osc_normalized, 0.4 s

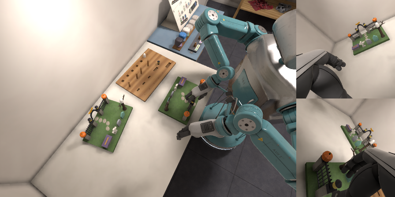R 447 24 146, 3 0 -100, 99 14 3, 44, tips 15 17 125, 21 76 126, 4 76 125. L 548 256 323, 0 0 -100, -100 0 0, 96, tips 15 12 123, 21 -106 124, 4 -106 125. Base. Camera 729 392 941, -2 -45 -89, -100 9 -2

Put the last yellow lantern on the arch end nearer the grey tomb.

[0.087, -0.214, 0.334, 0.001, -0.003, -0.064, 0.08, 0.000, 0.000, 0.000, 0.000, 0.000, 0.000, 0.000, 0.000, 0.000, 0.000, 0.000, 0.000, 0.000, 0.000, 0.000, -1.00, 0.000, 0.000, 0.000, 0.000, 0.000, 0.000, 0.000, 0.000, 0.000, 0.000, 0.000, 0.000]
